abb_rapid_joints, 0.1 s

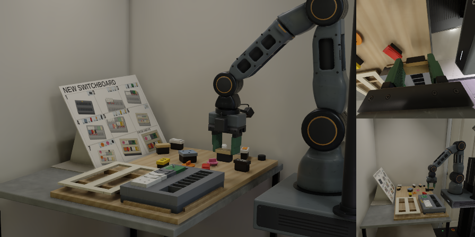R joints -6 -4 139 0 45 98, 337 27 113, 0 0 -100, -100 5 0, 48. Torso joints 496. Base. Camera -374 1537 504, 49 -85 -18, -86 -50 1
MoveAbsJ [-5.6,-3.7,139.1,0.1,44.5,98.1], vmax, fine, tool0;
g_MoveTo 47.8;
Set_torso [495.9];
Set_base [0.0,0.0,0.0];

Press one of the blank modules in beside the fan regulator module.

MoveAbsJ [-10.4,1.2,131.1,0.1,47.6,102.0], vmax, fine, tool0;
g_MoveTo 37.9;
Set_base [0.1,0.0,0.0];
